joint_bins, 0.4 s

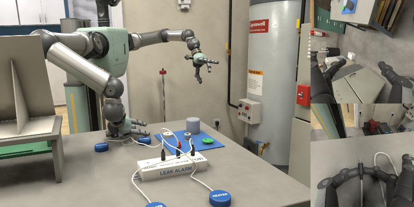R joints 16 96 -49 105 -60 48 75, 277 -390 5, -18 74 -65, 93 34 14, 6, tips 0 -16 127, 23 95 135, 0 9 130, -23 100 131. L joints 103 60 -101 114 -43 10 103, 573 124 181, 33 -62 -71, -53 50 -68, 80, tips 0 50 145, 23 -103 129, 0 -48 146, -23 -103 129. Torso joints 615. Base. Camera 694 -1408 391, -25 94 -23, 97 25 -4

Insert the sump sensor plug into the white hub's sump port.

131 137 128 136 131 133 133 0 128 129 127 128 121 132 128 127 127 128 123 132 128 129 128 129 128 128 128 162 128 128 128 128 128 128 128 128 128 128 128 128 128 128 128 128
